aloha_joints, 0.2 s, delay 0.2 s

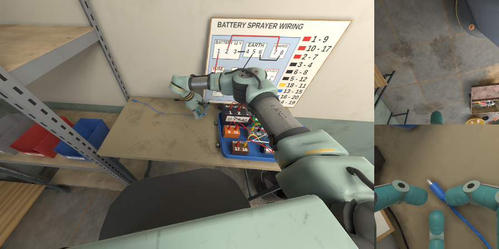R joints 89 12 -109 67 -144 120 102, 593 -187 22, 4 -53 -85, -6 85 -53, 22, tips 0 -20 132, 16 9 133, -16 9 132. L joints 167 79 -116 129 -121 165 -107, 220 383 326, 0 0 -100, 0 -100 0, 142, tips 0 82 147, 71 -41 147, -71 -41 147. Torso joints 351. Base. Head -10 50. Camera 101 -12 531, 63 -11 -77, -17 -99 0
[2.909, 1.387, -2.023, 2.258, -2.107, 2.881, -1.865, 1.00, 0.000, 0.082, 0.147, 0.071, -0.041, 0.147, -0.071, -0.041, 0.147, 1.550, 0.204, -1.902, 1.176, -2.516, 2.093, 1.778, 0.16, 0.000, -0.020, 0.132, 0.016, 0.009, 0.133, -0.016, 0.009, 0.132, 0.351, 0.000, 0.000, 0.000, -0.173, 0.874]

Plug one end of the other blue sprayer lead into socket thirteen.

[2.912, 1.385, -2.026, 2.256, -2.109, 2.884, -1.868, 1.00, 0.000, 0.082, 0.147, 0.071, -0.041, 0.147, -0.071, -0.041, 0.147, 1.543, 0.196, -1.952, 1.161, -2.459, 2.020, 1.824, 0.16, 0.000, -0.019, 0.133, 0.017, 0.010, 0.132, -0.016, 0.010, 0.133, 0.350, 0.000, 0.000, 0.000, -0.173, 0.874]
